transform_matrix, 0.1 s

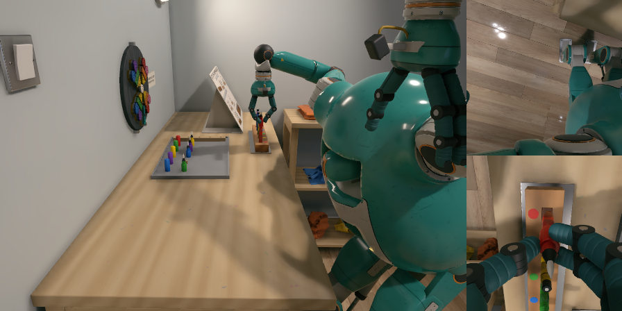R 168 -517 131, -1 0 -100, 98 -18 -1, 7, tips 0 -11 145, 12 12 146, -12 14 146. L 242 285 309, 0 0 -100, 0 -100 0, 126, tips 0 75 145, 12 -74 147, -12 -74 147. Base. Camera 580 645 441, -23 -91 -35, -97 25 0
right matrix: 0.182 0.983 -0.009 0.168 0.983 -0.182 -0.004 -0.517 -0.005 -0.009 -1.000 0.131; gripper: 0.007; thumb: 0.000 -0.011 0.145; index: 0.012 0.012 0.146; middle: -0.012 0.014 0.146
left matrix: 1.000 -0.001 0.001 0.242 -0.001 -1.000 0.000 0.285 0.001 0.000 -1.000 0.309; gripper: 0.126; thumb: 0.000 0.075 0.145; index: 0.012 -0.074 0.147; middle: -0.012 -0.074 0.147
base: 0.000 0.000 0.000

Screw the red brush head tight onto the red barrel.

right matrix: 0.510 0.860 -0.017 0.168 0.860 -0.510 -0.006 -0.516 -0.014 -0.011 -1.000 0.131; gripper: 0.000; thumb: 0.000 -0.001 0.140; index: 0.012 0.005 0.143; middle: -0.012 0.005 0.143
